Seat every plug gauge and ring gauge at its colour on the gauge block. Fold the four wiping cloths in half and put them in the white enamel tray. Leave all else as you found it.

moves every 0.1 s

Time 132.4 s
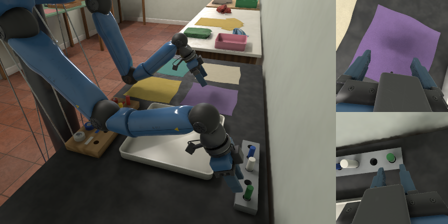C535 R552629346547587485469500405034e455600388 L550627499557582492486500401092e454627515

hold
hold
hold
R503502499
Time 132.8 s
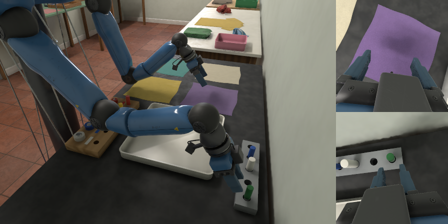C535 R552628346547587485469500405034e455599388 L550627499557582492486500401092e454627515

R505503498
R508504497
R510505497
R511506497
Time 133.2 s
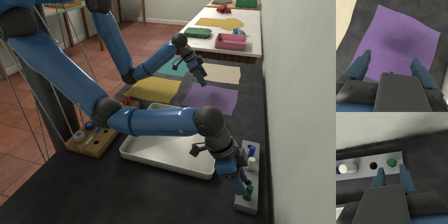C535 R556630345547587485470500405034e457596387 L550627499557582492486500401092e454627515

R511506496
R511506496
R510505496
R507504497
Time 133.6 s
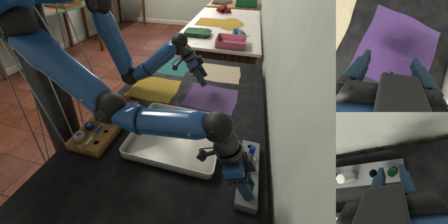C535 R561633343547587485470500405034e461591386 L550627499557582492486500401092e454627515

R505503498
hold
hold
hold
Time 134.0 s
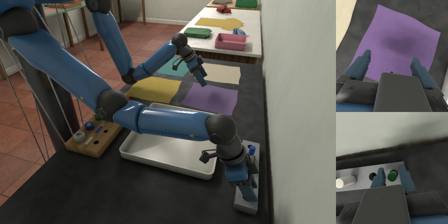C535 R562634343547587485470500405034e462589385 L550627499557582492486500401092e454627515

R500500500500500500493
hold
hold
hold
R499499500500500500493
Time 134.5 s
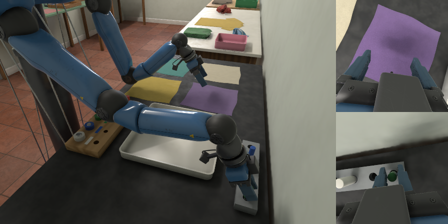C535 R562634343547587485470500405020e462589385 L550627499557582492486500401092e454627515

hold
R499500500500500500493
hold
hold
R500500500500500500493
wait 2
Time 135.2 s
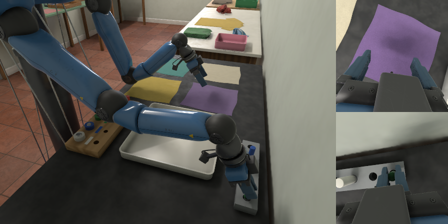C535 R562634343548587485470500405017e462589385 L550627499557582492486500401092e453627515

R500499500 L500498500
R500494500e500495501 L500494500e500494500
R500487500e500488501 L500488500e499487500
R500481500e500482500 L499482500e499482500
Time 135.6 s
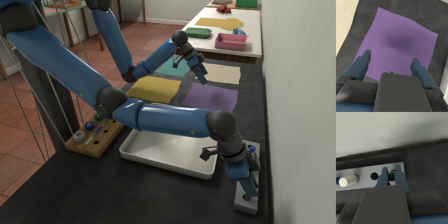C535 R562630343547587485470500405017e462587385 L550623499557582492486500401092e454624515

R499476501e500481500 L499477501e501480500
R499473501e500480500 L499474500e503479499
R500477500e500480500 L500477500e502479500
R501480500e500480500 L500480500e500480500
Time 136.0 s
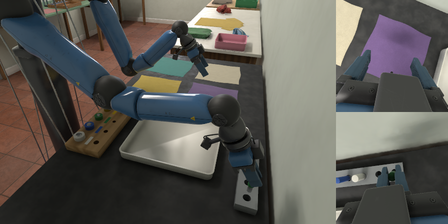C535 R562620343548587485470500405017e462578385 L550612499557582492486500401092e455615515

R500480500e500481500 L500480500e500480500
R500480500e499481500 L499481500e499480500
R499480500e499481500 L499481500e499480500
R499480500e499481500 L500480500e500480500
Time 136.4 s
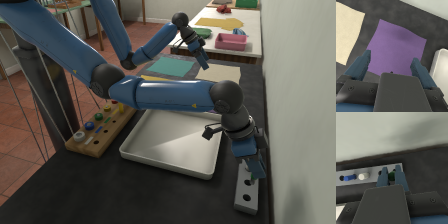C535 R562611343548587485470500405017e462569385 L549604499557582492486500401092e454607515

R500480500e500481500 L500480500e500480500
R500480500e500481500 L500480501e500481500
R500481500e500481500 L500481501e499481500
R500481500e500481500 L500481500e499481500
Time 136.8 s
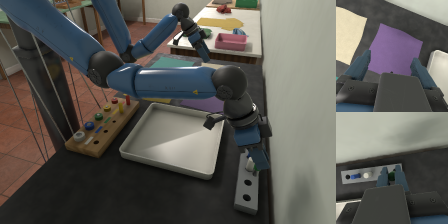C535 R562602343547587485470500405017e462560385 L550595499557582492486500401092e455598515

R500480500e500481500 L499481500e499481500
R499480500e499481500 L499481500e499481500
R499483500e499482501 L500483500e498481500
R500489500e499483501 L500488500e496483501
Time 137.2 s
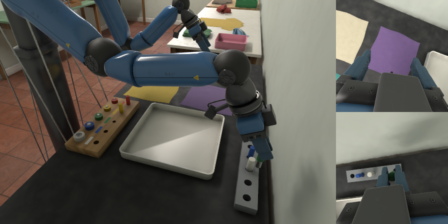C535 R562595343548587485470500405017e462552385 L550587499557582492486500401092e454589515

R500495500
hold
hold
hold
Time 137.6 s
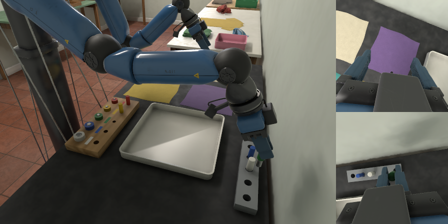C535 R562594343548587485470500405017e462549385 L550587499557582492486500401092e453587515

hold
R491501508
R481503516500499500500
R471506523
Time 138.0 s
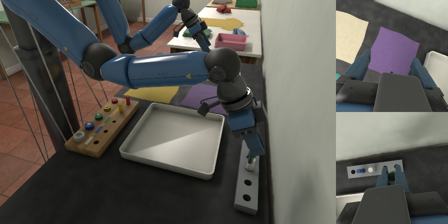C535 R557595347548587485470500405017e458556387 L550587499557582492486500401092e454587515

R465507528500498500500
R463509530500497500500
R463509530
R462509531500498500500
